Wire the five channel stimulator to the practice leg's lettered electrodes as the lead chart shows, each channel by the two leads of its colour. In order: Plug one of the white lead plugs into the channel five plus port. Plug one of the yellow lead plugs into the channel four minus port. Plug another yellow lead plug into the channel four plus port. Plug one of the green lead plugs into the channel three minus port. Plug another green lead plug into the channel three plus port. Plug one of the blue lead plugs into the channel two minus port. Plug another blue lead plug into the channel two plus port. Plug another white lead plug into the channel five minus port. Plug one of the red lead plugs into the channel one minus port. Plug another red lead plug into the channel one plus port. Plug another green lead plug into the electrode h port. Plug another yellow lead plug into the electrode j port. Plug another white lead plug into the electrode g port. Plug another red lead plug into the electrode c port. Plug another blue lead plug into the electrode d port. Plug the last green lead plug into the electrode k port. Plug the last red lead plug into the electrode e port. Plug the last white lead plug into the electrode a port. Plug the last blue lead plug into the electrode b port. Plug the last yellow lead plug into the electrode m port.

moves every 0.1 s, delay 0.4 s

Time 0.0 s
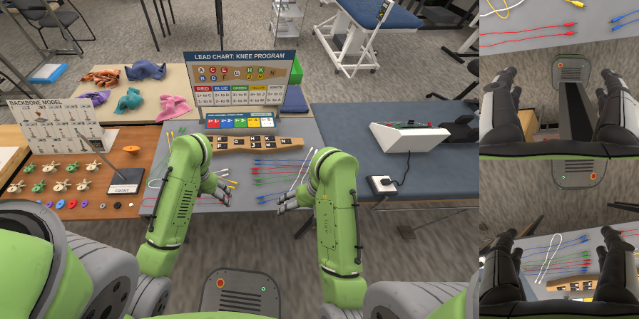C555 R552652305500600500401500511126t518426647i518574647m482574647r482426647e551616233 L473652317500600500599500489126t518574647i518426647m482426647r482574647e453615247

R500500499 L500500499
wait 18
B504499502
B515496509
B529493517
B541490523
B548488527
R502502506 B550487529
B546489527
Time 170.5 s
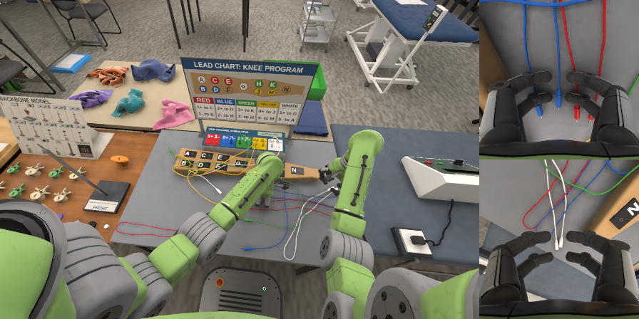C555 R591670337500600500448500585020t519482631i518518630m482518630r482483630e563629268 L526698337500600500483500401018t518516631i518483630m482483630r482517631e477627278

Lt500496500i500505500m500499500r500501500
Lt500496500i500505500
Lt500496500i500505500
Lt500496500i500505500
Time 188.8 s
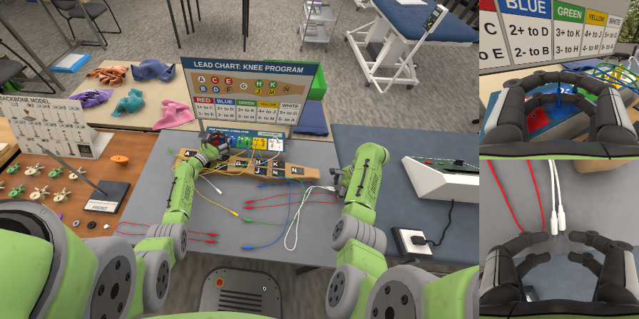C555 R611694344500600500520500598026t519479630i518521631m482521630r482479631e574628276 L484669400559500580580500441000t518506631i518496631m482490630r482510629e451641278

R492492499500499500500t500506498i500490496m500490496r500510496
Rt500498502i500504503m500504503r500496503
Rt500502500i500497500m500497500r500504500
Rt500497502i500506503m500506503r500495503
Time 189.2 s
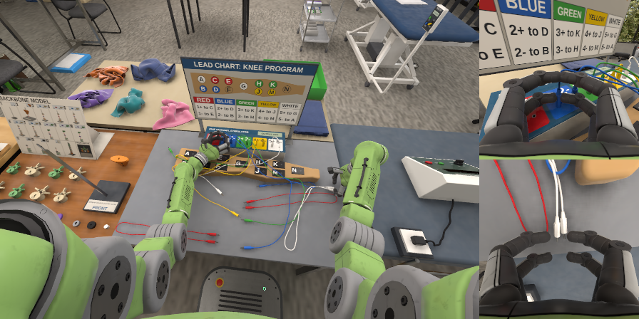C555 R608690343500600500519500598019t519482629i518517629m482517629r482483629e572628275 L484669400559500580580500441000t518506631i518496631m482490630r482510629e451641278

Ri500504502m500504502r500496502
hold
R501500498
R508504494500501500500
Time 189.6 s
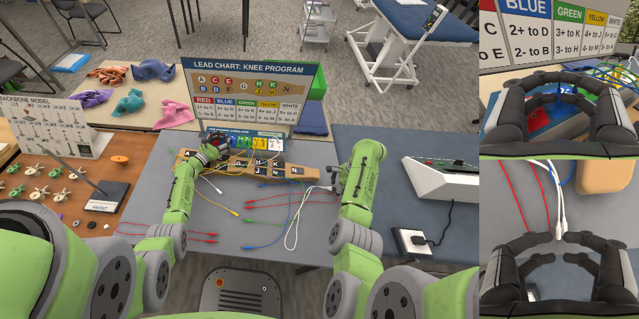C555 R606688343500600500518500598013t519484629i518514629m482514628r482486629e571627274 L484669400559500580580500441000t518506631i518496631m482490630r482510629e451641278

R515508490500502500500
R519510489500503500500
R519511489500503500500
R512512492
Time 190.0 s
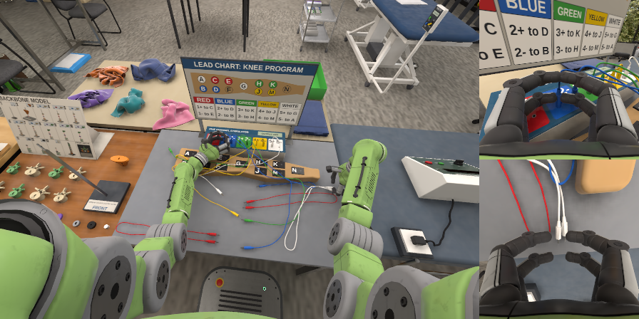C555 R606688343500600500518500598019t519483630i518517630m482517630r482483630e571627274 L484669400559500580580500441000t518506631i518496631m482490630r482510629e451641278

R504512496
R500509499
R499507499
R499504497
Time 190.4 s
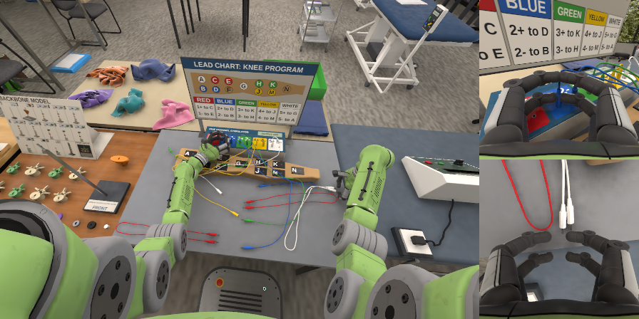C555 R614693339499600500522500598019t519482630i518517630m482517630r482483631e574628273 L484669400559500580580500441000t518506631i518496631m482490630r482510629e451641278

R498502495
R498501493
R498500492
R497500491
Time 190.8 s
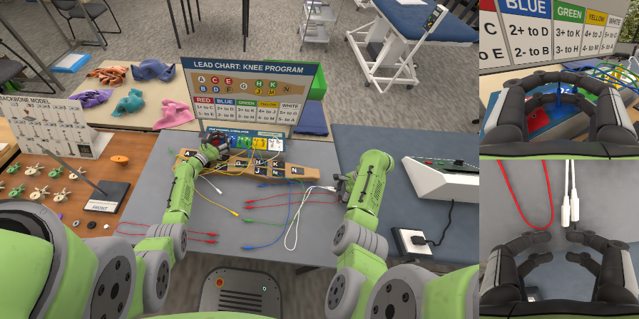C555 R615697339500600500522500597019t519482630i518517630m482517630r482483631e574629273 L484669400559500580580500441000t518506631i518496631m482490630r482510629e451641278

R497498491
R499493495
R499489500
R493488507500499500500
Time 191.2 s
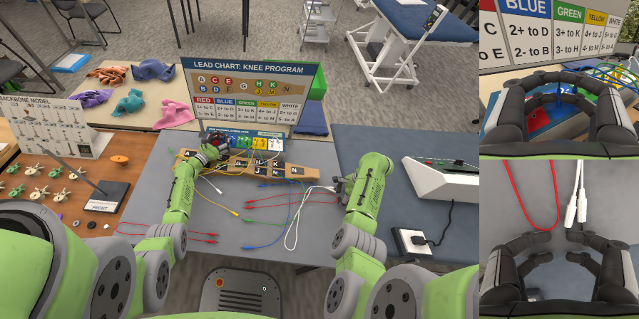C555 R614698336500600500522500597019t519482630i518517630m482517630r482483631e573630271 L484669400559500580580500441000t518506631i518496631m482490630r482510629e451641278

R484490511500497500500
R480491514500497500500
R480492514500497500500
R481492514500497500500
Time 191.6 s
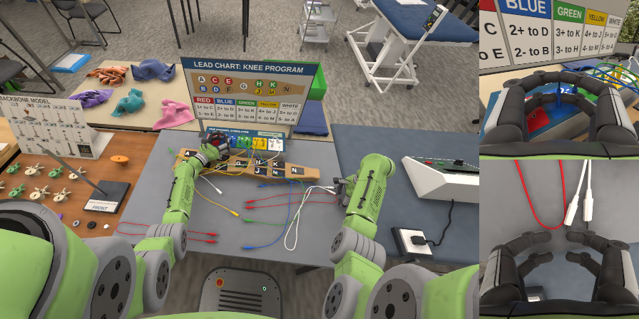C555 R614696335500600500522500597019t519482630i518517630m482517630r482483631e572631269 L484669400559500580580500441000t518506631i518496631m482490630r482510629e451641278

R481491515500497500500
R481490515500496500500
R482491513
R488495507500498500500
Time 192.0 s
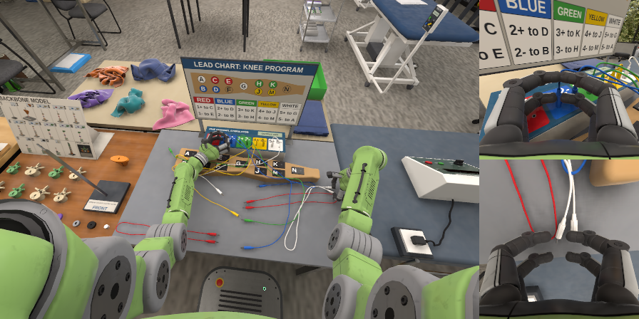C555 R606692340500600500518500598019t519482630i518517630m482517630r482483631e570629272 L484669400559500580580500441000t518506631i518496631m482490630r482510629e451641278

hold
R499499500
hold
hold
